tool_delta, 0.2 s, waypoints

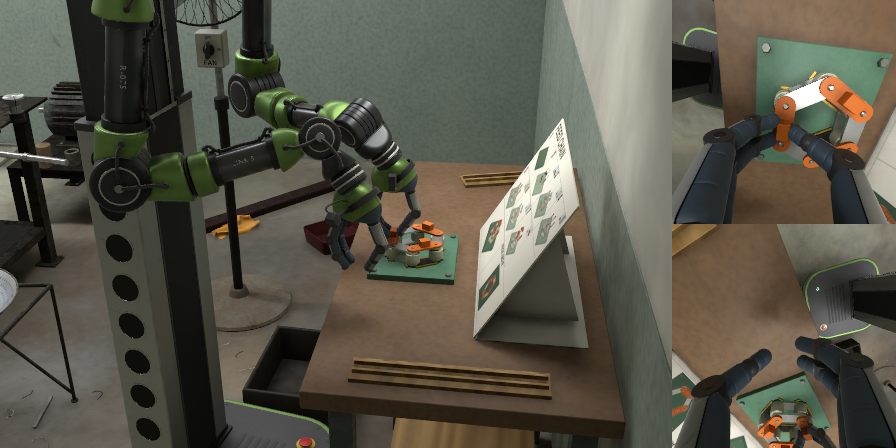R 20 724 1318, 0 100 0, -86 0 51, 26, tips 0 -22 145, 12 21 146, -12 21 146. L 97 752 1502, 0 100 0, 99 0 -16, 8, tips 0 12 145, 12 -13 145, -12 -13 145. Base. Camera 820, -1 44 90, 100 3 0

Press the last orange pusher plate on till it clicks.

R500500500500500500500t500500500i500500500m500501500 L501499514500500500492t500479489i500517494m500516494 B500500500
